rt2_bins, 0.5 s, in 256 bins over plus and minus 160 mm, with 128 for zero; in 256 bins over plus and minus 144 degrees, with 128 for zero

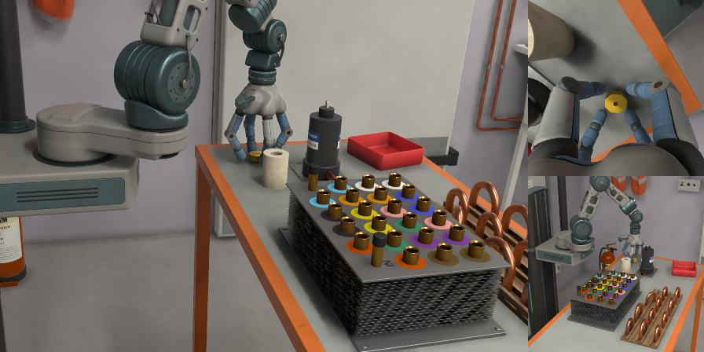R 449 102 23, 0 0 -100, -6 100 0, 54, tips 0 -37 157, 37 0 158, 0 36 157, -36 0 157. Base. Camera 44 -1222 531, 28 88 -38, 96 -28 6

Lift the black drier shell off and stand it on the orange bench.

0 139 118 192 128 128 128 92 128 115 128 141 128 128 128 141 128 114 128 128 128 128 128
